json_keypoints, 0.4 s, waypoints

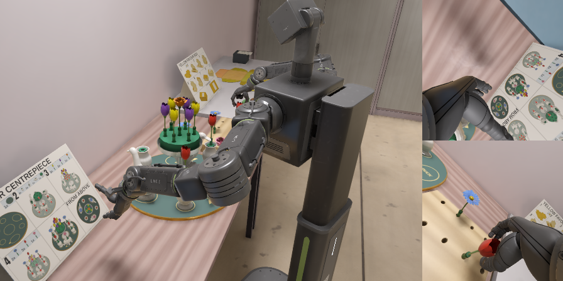R 570 -417 125, 1 0 -100, 92 38 0, 39, tips 12 14 104, 20 66 105, 5 64 105, -8 34 55, -18 33 50. L 359 542 166, 96 17 -22, 21 3 98, 81, tips 13 12 103, 17 -91 104, 4 -92 105, -11 -92 102, -23 -90 84. Base. Camera -456 1015 864, 57 -67 -48, -75 -66 3
{"right": {"points": [569.1, -416.5, 244.8, 542.5, -428.1, 124.7, 596.9, -405.6, 124.9], "thumb": [12.4, 13.8, 104.3], "index": [20.3, 66.2, 105.5], "middle": [5.3, 64.3, 105.0], "ring": [-8.4, 34.2, 55.1], "little": [-18.1, 33.2, 50.2]}, "left": {"points": [243.3, 521.4, 191.8, 369.5, 543.5, 215.1, 348.0, 540.3, 116.8], "thumb": [12.7, 12.1, 102.7], "index": [17.4, -90.8, 103.6], "middle": [3.5, -91.7, 104.6], "ring": [-10.5, -92.1, 101.5], "little": [-23.3, -89.8, 84.5]}, "base": [0.0, 0.0, 0.000]}

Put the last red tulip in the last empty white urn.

{"right": {"points": [569.2, -416.6, 244.8, 549.1, -425.5, 124.7, 590.6, -408.3, 124.9], "thumb": [12.4, 20.2, 104.3], "index": [20.3, 57.1, 105.5], "middle": [5.3, 56.7, 105.0], "little": [-17.7, 32.3, 49.4]}, "left": {"points": [243.6, 522.1, 191.4, 369.7, 544.1, 214.7, 348.3, 540.9, 116.4], "thumb": [12.8, 12.9, 101.9], "index": [17.4, -90.8, 103.7], "middle": [3.6, -91.0, 104.5], "ring": [-10.5, -92.2, 101.5], "little": [-23.4, -89.7, 84.6]}, "base": [0.1, 0.2, -0.001]}
